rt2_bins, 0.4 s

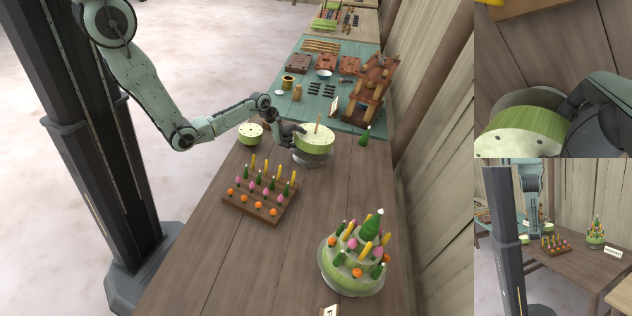R 470 525 130, 77 59 -25, -20 -16 -97, 27, tips 19 27 148, 19 94 150, 8 54 75, -14 52 67. Base. Camera 667 -457 847, -34 67 -66, 88 48 2

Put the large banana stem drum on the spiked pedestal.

0 123 124 125 118 140 127 169 129 121 128 128 136 127 128 127 134 128 127 133 128 128 128
